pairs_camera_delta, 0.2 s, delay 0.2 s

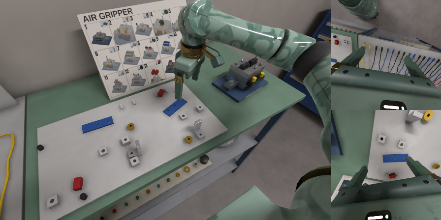R 74 -82 553, -1 66 75, -54 63 -55, 110. L -447 215 70, -1 66 75, -88 36 -32, 110. Base. Head -29 49. Camera 1318, 0 -66 -75

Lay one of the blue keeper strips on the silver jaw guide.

R: position x=-36 y=+37 z=+17 rotation rx=-0.5 ry=+6.7 rz=+8.2 grip=+1 | L: position x=+0 y=+0 z=+0 | base forward=+0 left=+0 turn_left=+0.0
